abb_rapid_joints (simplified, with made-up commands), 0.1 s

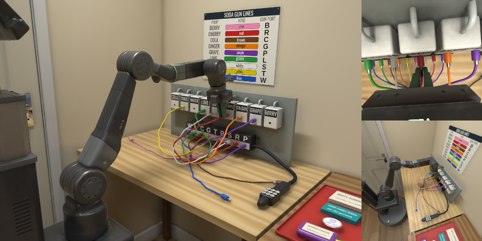R joints 1 38 48 1 77 -2, 711 -79 200, 30 1 -95, 1 -100 0, 8. Torso joints 264. Base. Camera -367 -861 501, 70 68 -24, 70 -72 1
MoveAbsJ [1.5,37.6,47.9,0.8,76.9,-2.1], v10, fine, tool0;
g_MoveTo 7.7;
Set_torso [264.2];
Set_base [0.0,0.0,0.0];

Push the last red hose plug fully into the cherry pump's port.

MoveAbsJ [1.4,39.2,45.8,0.8,75.9,-2.1], v100, fine, tool0;
g_MoveTo 0.0;
Set_base [-0.1,0.0,0.0];
